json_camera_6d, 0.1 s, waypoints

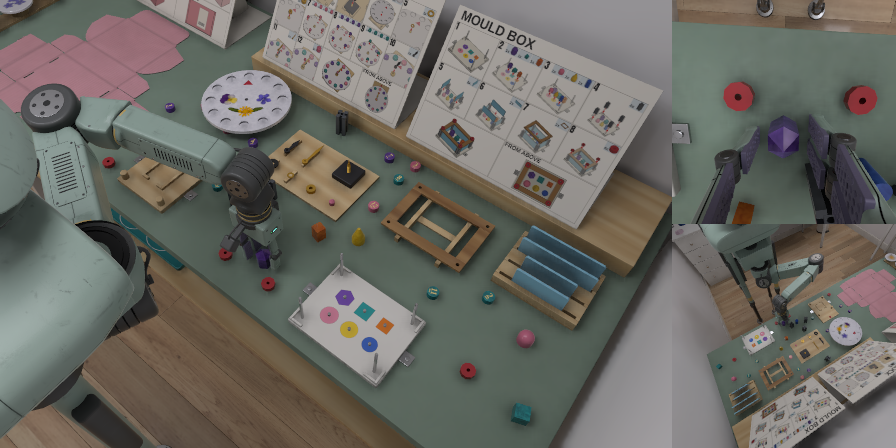R -146 62 1133, 0 58 81, -81 -48 34, 48. Base. Camera 987, 0 -58 -81
{"arm": {"position": [-0.146, 0.062, 1.133], "rotation": [-0.588, 0.658, -0.471, -0.809, -0.478, 0.342], "gripper": 0.048}, "base": [0.000, 0.000, 0.000]}

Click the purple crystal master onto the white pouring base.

{"arm": {"position": [-0.146, 0.061, 1.133], "rotation": [-0.592, 0.655, -0.470, -0.806, -0.482, 0.343], "gripper": 0.008}, "base": [0.000, 0.000, 0.001]}
